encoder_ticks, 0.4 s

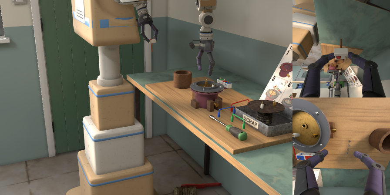R joints 95 21 -115 91 -67 4 70, 404 -204 146, 0 -1 -100, 0 100 -1, 68, tips 0 -44 145, 0 41 142. L joints 84 71 -91 124 -59 6 -22, 332 270 218, 13 -46 -88, 97 26 0, 31, tips 0 24 146, 0 -23 146. Torso joints 626. Base. Camera -440 -1599 591, 34 88 -34, 93 -37 -1
3123,2287,742,3081,1284,2089,2839,68,0,-44,145,0,41,142,3005,2857,1015,3456,1377,2113,1792,31,0,24,146,0,-23,146,626,0,0,2048

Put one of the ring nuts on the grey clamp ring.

3088,2195,741,2958,1297,2105,2821,47,0,-33,134,0,27,131,3006,2857,1015,3456,1377,2113,1792,16,0,12,142,0,-7,141,626,0,0,2048
